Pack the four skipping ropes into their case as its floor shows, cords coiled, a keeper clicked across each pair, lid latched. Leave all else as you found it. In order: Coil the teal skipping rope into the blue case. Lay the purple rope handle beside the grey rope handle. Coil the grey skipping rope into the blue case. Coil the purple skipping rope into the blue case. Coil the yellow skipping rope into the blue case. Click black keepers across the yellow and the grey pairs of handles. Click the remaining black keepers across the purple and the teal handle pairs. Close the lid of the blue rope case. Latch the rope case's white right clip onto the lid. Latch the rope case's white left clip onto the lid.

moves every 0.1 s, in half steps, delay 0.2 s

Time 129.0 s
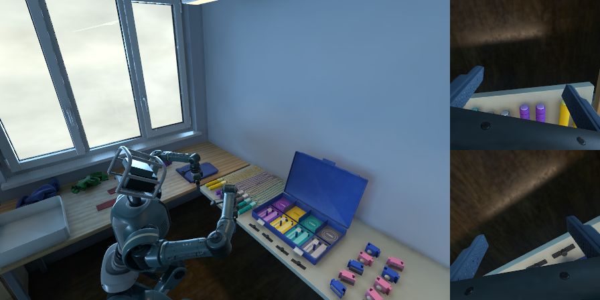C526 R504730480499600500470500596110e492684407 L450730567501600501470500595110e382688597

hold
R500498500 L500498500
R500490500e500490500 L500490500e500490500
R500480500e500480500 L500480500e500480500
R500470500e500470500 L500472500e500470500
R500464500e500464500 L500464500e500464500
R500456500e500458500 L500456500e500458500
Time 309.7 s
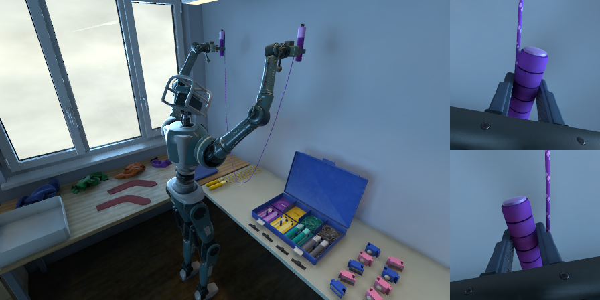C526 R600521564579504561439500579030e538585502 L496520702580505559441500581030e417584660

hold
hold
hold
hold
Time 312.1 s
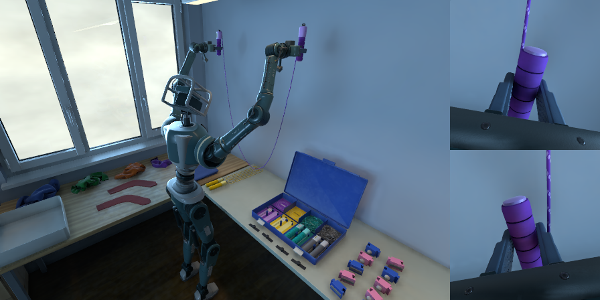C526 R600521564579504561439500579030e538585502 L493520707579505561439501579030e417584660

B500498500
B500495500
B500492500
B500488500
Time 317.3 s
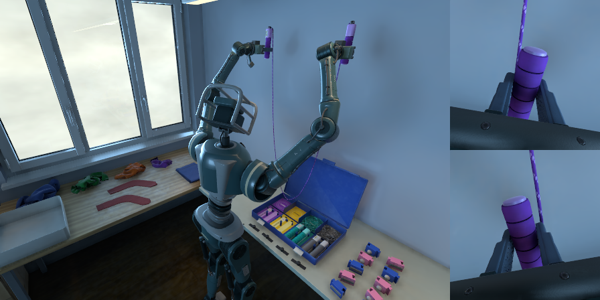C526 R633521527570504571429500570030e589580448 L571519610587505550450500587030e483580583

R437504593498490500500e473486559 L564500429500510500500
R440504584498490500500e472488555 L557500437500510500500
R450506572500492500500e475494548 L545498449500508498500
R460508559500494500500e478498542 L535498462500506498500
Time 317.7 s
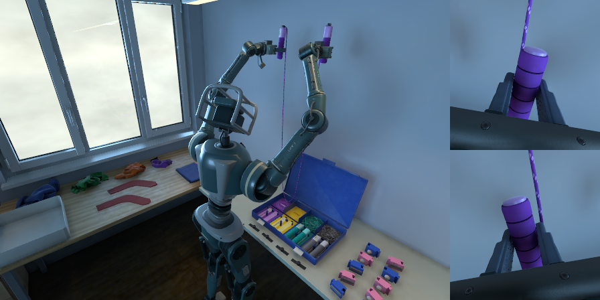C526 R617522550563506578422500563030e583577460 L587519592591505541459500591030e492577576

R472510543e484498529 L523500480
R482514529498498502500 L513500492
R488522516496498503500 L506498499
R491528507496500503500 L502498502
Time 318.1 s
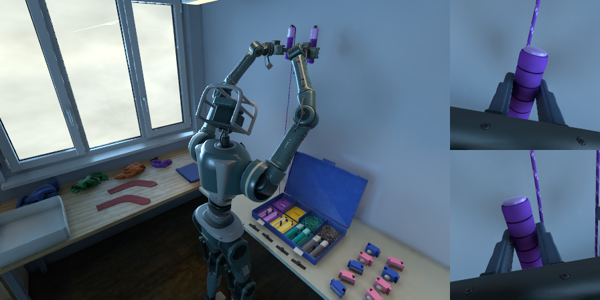C526 R611524560561506579421500561030e579576467 L592519587592504539461500592030e496577572

R496518501
R500506500498500502500
hold
hold
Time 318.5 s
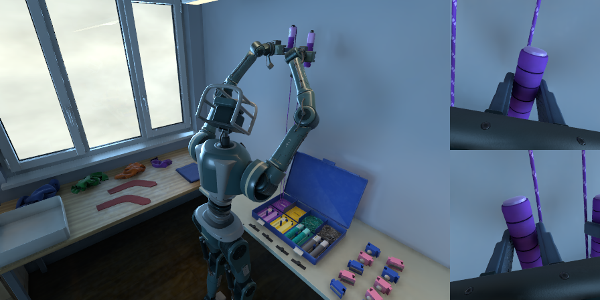C526 R610528561560508579420500561030e581577466 L593519587592504539461500592030e496577572

L500500500
hold
hold
hold
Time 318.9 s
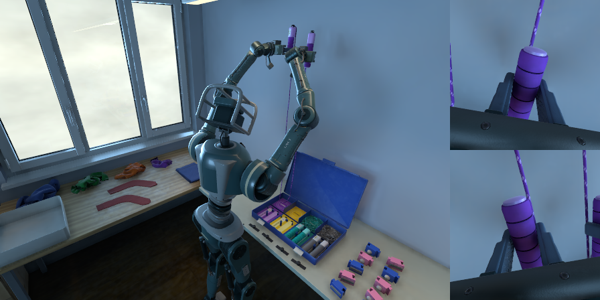C526 R610528562560509579420500560030e581577467 L593519587592504539461500592030e496577572

hold
R494512501498500500500 L495500505
R486526502496502501500 L489500508
R482540503494502503500 L485500510
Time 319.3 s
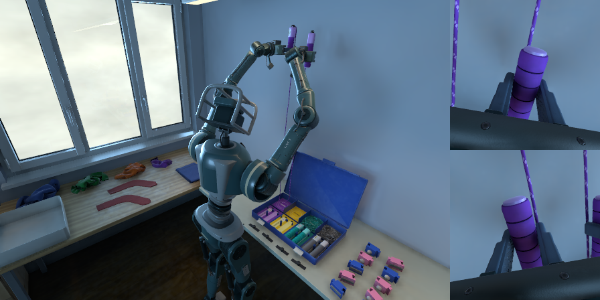C526 R609529562560510579420500560030e581577466 L592519587592504539461500592030e496577572

R479550505493500507500 L485500510
R478556503491500507500 L484500513
R478560503489500508500e512504486 L485500510
R478560501489500508500e512504486 L487500506
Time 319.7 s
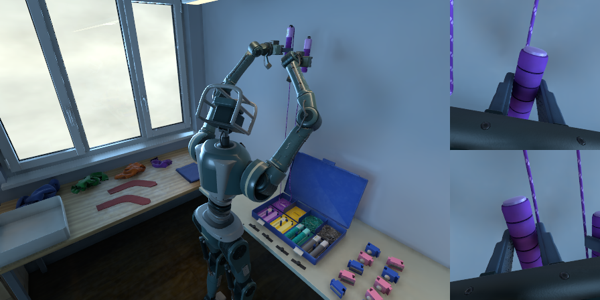C526 R605539562560516578421500561030e584579464 L589519590592504539461500592030e494577575

R478558499491500507500e512506488 L488500502
R480556499491500507500e513508490 L492500499
R484554498491500507500e511508492 L495500497
R484554498491500507500e511508492 L497500496
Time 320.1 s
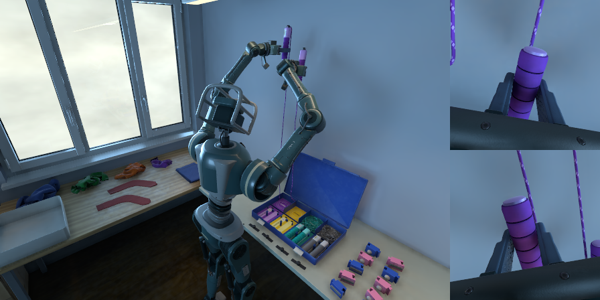C526 R601550562560523577421500561030e587580461 L587519591592504539461500592030e491578577

R484554498491500507500e511508494 L495500497
R484554498491498505500e511508494 L495498495
R483556497491500505500 L497498494
R485554496493500507500 L499500494
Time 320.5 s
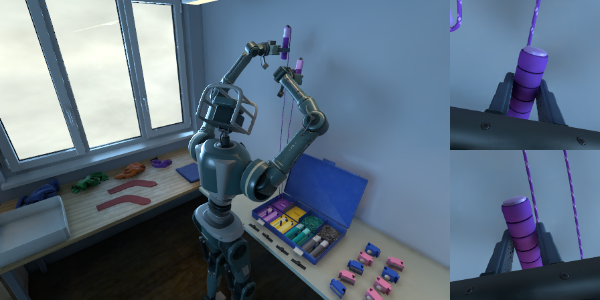C526 R597562562558531575421500561030e589581460 L586519590592504539461500592030e491577577

R487554496491500507500 L499500494
R491556495491500507500 L499500496
R491554493491500507500 L501500496
R493556493491500507500e509508495
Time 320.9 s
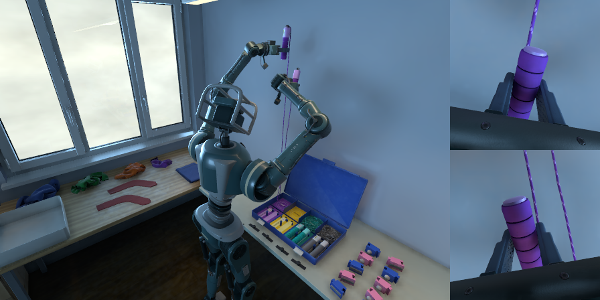C526 R594574561556539573421501561030e592584459 L586519589592504539461500592030e490577577

R495556493491500507500 L503500495
R495554493491500505500 L503500495
R495556493491500507500 L503500495
R495556493491500507500 L503500495
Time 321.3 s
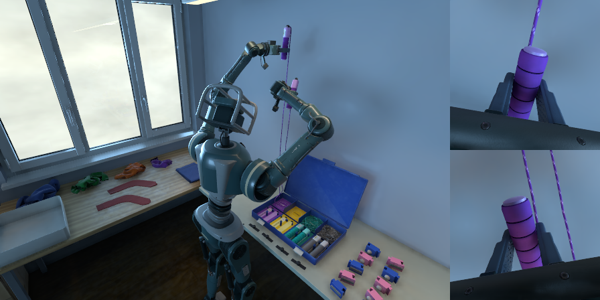C526 R592586560554546570421500561030e595586458 L586519588592504539461500592030e491577576

R495556493491500507500 L503500495
R495556493491500507500e508510499 L505498493
R495556495489500508500e508510499 L505498493
R495556493489500508500e510512500 L503500493
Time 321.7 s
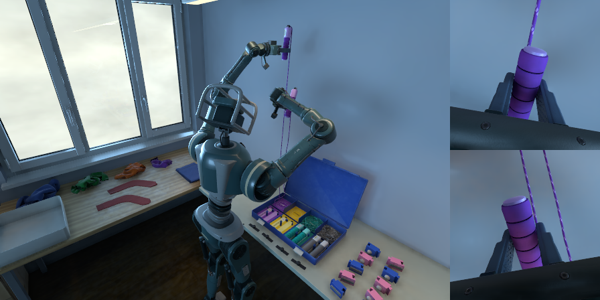C526 R591599558551554567421500561030e597589458 L587520587592504539461500592030e492577575

R495558493491500507500e512514502 L501500496502500500500
R495558495491500507500e512514502 L502500498
R495558495491500507500 L504500497
R495558493489500508500 L504500497
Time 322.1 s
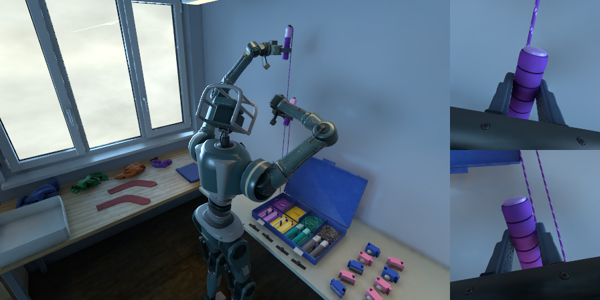C526 R590611557548561563421500561030e600592459 L588519586592504539461500592030e492577575

R495558493491500507500 L504500497
R495558495491500505500 L502500498
R497560494491500505500
R495560495491500507500 L500500498
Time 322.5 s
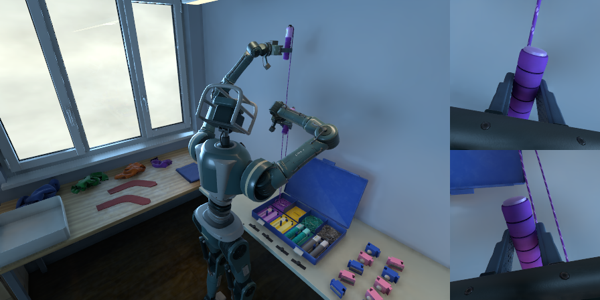C526 R589625555544569557421500561030e602596460 L588519585592504539461499592030e492577575

R495560495491500507500e509516505
R495562495491500507500e507516505 L502500498
R495562495491500507500e509520507
R497562494491500507500e510522511 L500498498
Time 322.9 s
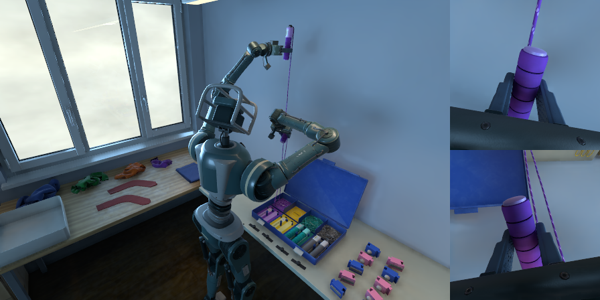C526 R588637554541574553421500561030e604600461 L589520585592504539461499592030e493577574

R497564494491500507500e510522511
R495564495491500507500 L502500498
R495566495489500508500
R497566496489500508500
